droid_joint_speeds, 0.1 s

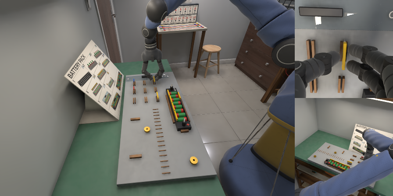R joints -1 125 -13 111 -66 30 -38, 510 -693 886, -6 3 -100, -87 49 6, 11, tips 0 -18 176, 15 16 178, -15 16 178. Torso joints 469. Base. Camera 930 -92 1332, -40 -66 -64, -83 55 -5

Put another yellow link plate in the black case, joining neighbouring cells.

[0.00, 0.00, 0.00, 0.00, 0.00, 0.00, 0.00, 0.98, 0.000, 0.000, 0.000, 0.000, 0.000, 0.000, 0.000, 0.000, 0.000, 0.000, 0.000, 0.000, 0.00]
